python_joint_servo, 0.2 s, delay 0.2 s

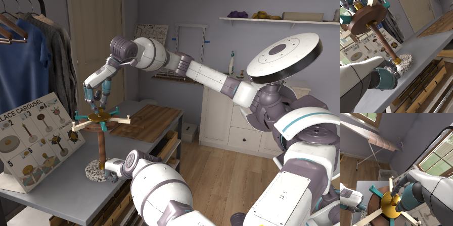R joints 141 37 -84 95 87 -71 29, 811 -39 1117, 1 1 -100, 85 53 1, 2, tips 5 42 154, 38 73 155, 9 55 88. L joints 115 53 -90 118 49 -42 43, 741 68 830, 20 -16 -97, -76 59 -26, 0, tips 45 -96 117, 40 -136 150, 8 -50 80. Torso joints 299. Base. Camera 538 864 1469, 0 -93 -37, -100 -1 4
right.servo_j([2.468, 0.648, -1.471, 1.654, 1.517, -1.234, 0.501])
right.gripper.move(0.002)
right.move_thumb(0.005, 0.042, 0.154)
right.move_index(0.038, 0.073, 0.155)
right.move_middle(0.009, 0.055, 0.088)
left.servo_j([2.014, 0.930, -1.569, 2.062, 0.850, -0.733, 0.754])
left.gripper.move(0.000)
left.move_thumb(0.045, -0.096, 0.117)
left.move_index(0.040, -0.136, 0.150)
left.move_middle(0.008, -0.050, 0.080)
torso.move(0.299)
base.move(0.000, 0.000, 0.000)

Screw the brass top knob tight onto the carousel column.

right.servo_j([2.467, 0.646, -1.472, 1.649, 1.517, -1.234, 0.499])
right.gripper.move(0.000)
right.move_thumb(0.023, 0.050, 0.151)
right.move_index(0.028, 0.068, 0.152)
right.move_middle(0.009, 0.055, 0.087)
left.servo_j([2.026, 0.914, -1.588, 2.047, 0.886, -0.761, 0.728])
left.move_thumb(0.045, -0.095, 0.118)
left.move_index(0.039, -0.122, 0.154)
